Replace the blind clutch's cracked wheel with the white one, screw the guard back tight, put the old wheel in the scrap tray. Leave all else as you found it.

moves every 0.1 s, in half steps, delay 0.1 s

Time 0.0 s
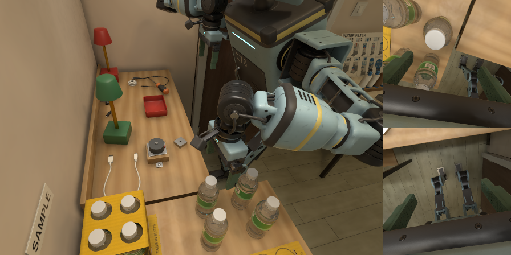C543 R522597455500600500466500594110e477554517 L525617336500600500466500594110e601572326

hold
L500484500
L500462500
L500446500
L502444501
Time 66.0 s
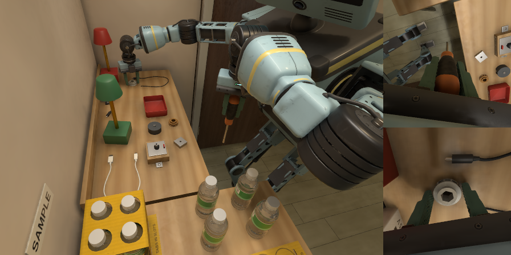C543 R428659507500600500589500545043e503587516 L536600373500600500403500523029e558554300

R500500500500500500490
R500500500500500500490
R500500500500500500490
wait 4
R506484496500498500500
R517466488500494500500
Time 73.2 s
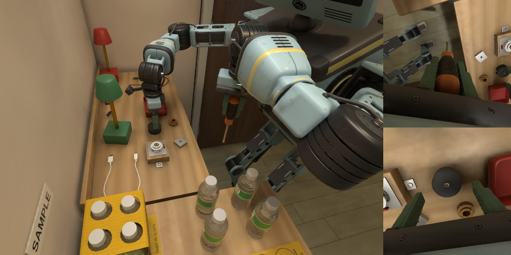C543 R470647415500600500475500597082e492584489 L536600373500600500403500523029e558554300

R500518500
R500534500
R500546500
R500546500
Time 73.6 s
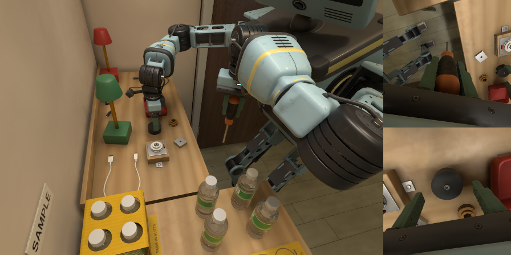C543 R470652415500600500475500597082e493587489 L536600373500600500403500523029e558554300

R500538500
R500524500
hold
R500502500
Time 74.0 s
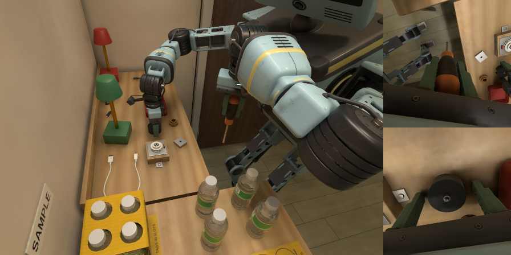C543 R470658415500600500475500597082e493590488 L536600373500600500403500524029e558554300

hold
hold
R500500500500500500493
hold
R500500500500500500493
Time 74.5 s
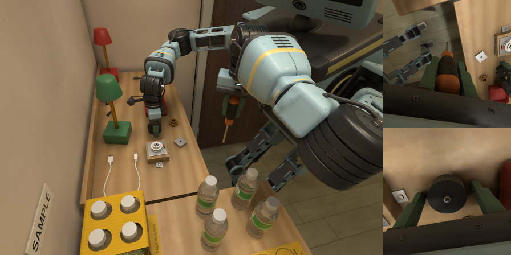C543 R470659415500600500475500597075e493590488 L536600373500600500403500524029e558554300

hold
R500500500500500500493
hold
R500500500500500500493
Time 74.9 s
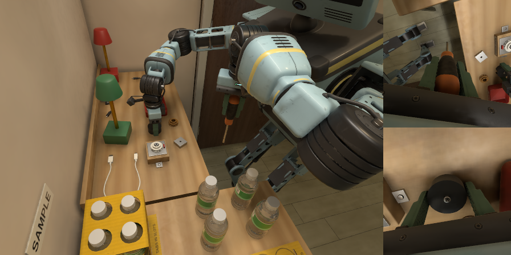C543 R470659415500600500475500597061e493590488 L536600373500600500403500523029e558554300

hold
R500500500500500500493
hold
hold
